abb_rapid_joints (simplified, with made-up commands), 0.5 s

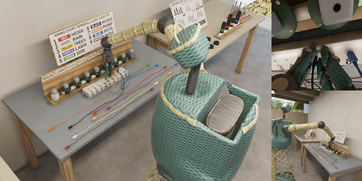R joints 108 38 40 73 -45 -70 -128, 832 -363 69, -24 19 -95, -62 -79 0, 13. Torso joints 682. Base. Camera -266 944 1355, 41 -64 -65, -82 -58 5
MoveAbsJ [108.5,38.1,39.7,73.1,-45.0,-70.0,-128.5], v10, fine, tool0;
g_MoveTo 13.2;
Set_torso [682.4];
Set_base [0.0,0.0,0.0];

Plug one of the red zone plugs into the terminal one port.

MoveAbsJ [108.7,38.2,39.5,73.5,-45.2,-69.5,-128.3], v10, fine, tool0;
g_MoveTo 22.0;
